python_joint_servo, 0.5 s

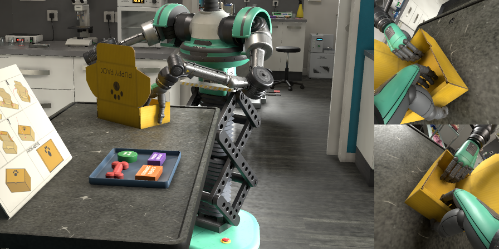R joints 65 43 -62 89 92 -66 -51, 530 -105 21, 10 1 -100, 9 100 1, 17, tips 15 35 122, 21 67 125, 4 68 125, -12 67 121, -28 67 109. L joints 53 29 -41 86 76 -83 -62, 531 90 20, 16 2 -99, 9 100 4, 64, tips 15 -8 124, 21 -90 125, 4 -84 125, -13 -81 121, -28 -82 109. Torso joints 261. Base. Camera 2000 1317 484, -78 -57 -25, -59 81 2
right.servo_j([1.135, 0.743, -1.079, 1.549, 1.611, -1.144, -0.898])
right.gripper.move(0.017)
right.move_thumb(0.015, 0.035, 0.122)
right.move_index(0.021, 0.067, 0.125)
right.move_middle(0.004, 0.068, 0.125)
right.move_ring(-0.012, 0.067, 0.121)
right.move_little(-0.028, 0.067, 0.109)
left.servo_j([0.925, 0.513, -0.714, 1.503, 1.331, -1.441, -1.081])
left.gripper.move(0.064)
left.move_thumb(0.015, -0.008, 0.124)
left.move_index(0.021, -0.090, 0.125)
left.move_middle(0.004, -0.084, 0.125)
left.move_ring(-0.013, -0.081, 0.121)
left.move_little(-0.028, -0.082, 0.109)
torso.move(0.261)
base.move(0.000, 0.000, 0.000)

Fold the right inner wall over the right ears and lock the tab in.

right.servo_j([1.111, 0.779, -1.080, 1.624, 1.545, -1.074, -0.888])
right.gripper.move(0.000)
right.move_thumb(0.018, 0.057, 0.114)
right.move_index(0.020, 0.050, 0.120)
right.move_middle(0.005, 0.057, 0.122)
right.move_ring(-0.012, 0.063, 0.120)
right.move_little(-0.028, 0.063, 0.109)
left.servo_j([0.925, 0.510, -0.727, 1.494, 1.311, -1.439, -1.081])
left.gripper.move(0.063)
left.move_thumb(0.015, -0.009, 0.124)
left.move_index(0.021, -0.086, 0.126)
left.move_little(-0.028, -0.083, 0.109)
